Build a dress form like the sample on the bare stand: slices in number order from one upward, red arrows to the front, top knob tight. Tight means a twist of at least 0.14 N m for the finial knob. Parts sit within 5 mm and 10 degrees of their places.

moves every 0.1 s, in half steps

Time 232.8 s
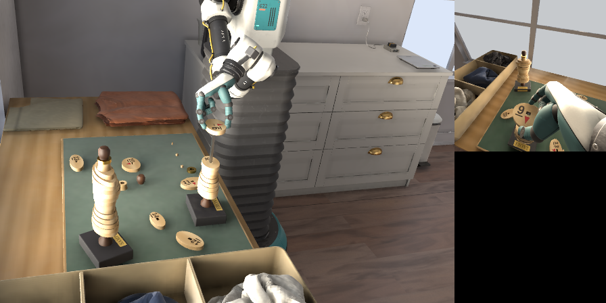C529 R503634527514587452404500473034t515509624i514571625m506545563r490543555l478542550e516640622

R503502503500498500500
R501508504
R501510502500498500500t501528496
R501522502
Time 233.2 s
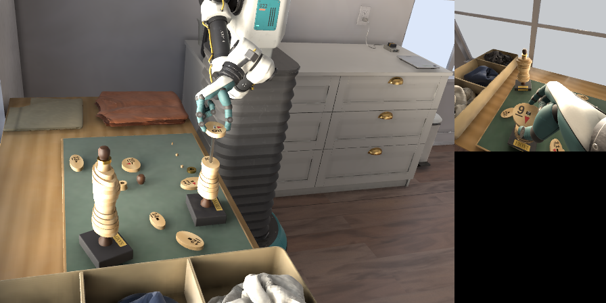C529 R503635528514587452404500472034t515509624i514571625m506545563r490543555l478542550e516641623

R501532504
R501554504
R501568504
R501578504
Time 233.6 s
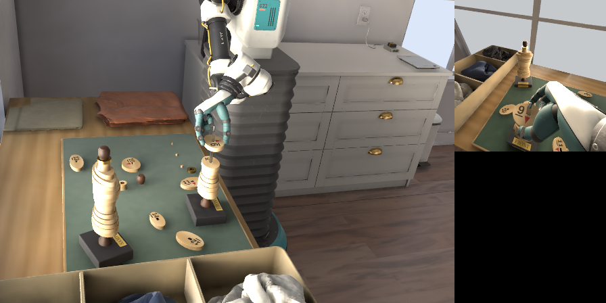C529 R503648528514587452404500472034t514509624i514571625m506545563r490543555l478542550e515645627

R501572504
R503554501
R503534501
R501514504
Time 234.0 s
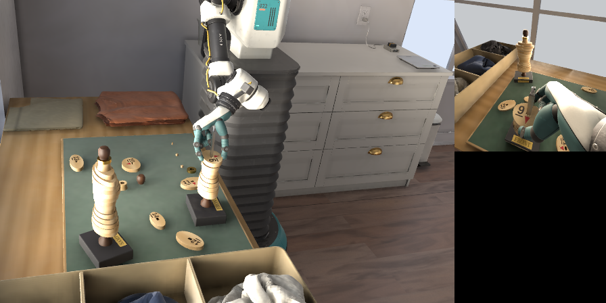C529 R504657527514587452404500472034t514509624i514571625m506545563r490543555l478542550e513648631

R501506504
hold
hold
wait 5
Rt500514499i502486497
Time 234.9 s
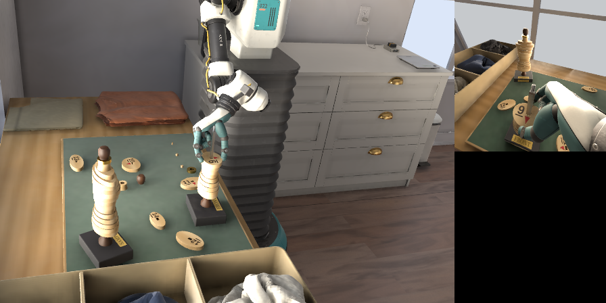C529 R503659528514587452404500472034t514509624i514571625m506545563r490543555l478542550e513648632

Rt501500500i500499500
Rt500498500i500502500
Rt500496500i500504500
Rt500491500i500515500m500499503r500499502l500499501
R500494506500498500500t501481499i501529499m500499506r500498506l501498505
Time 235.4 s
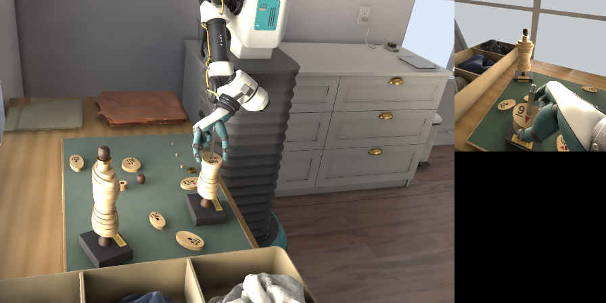C529 R504659528514587452404500471046t514502624i514582626m506544564r490542556l478541551e513648632

R490490522500488500500t501486499i501522499r500499504l500498504
R480486542500474500500t501496500i501512499m500500506r500497504l501498506
R472492555498456501500i500501500m500500506r500499505
R469500559497444499500l501500504
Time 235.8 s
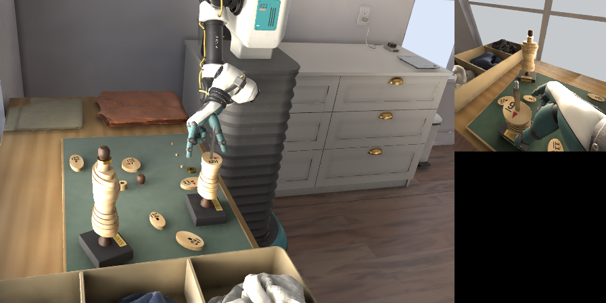C529 R500657536524586456412500452063t515493625i515600625m506543572r490540563l479539557e506653638

R469512559497438499500i500499500l500500502
R470518556499436498500m500500501r500500502l500500502
R471524554500436500500
R473524553500436500500r500500501
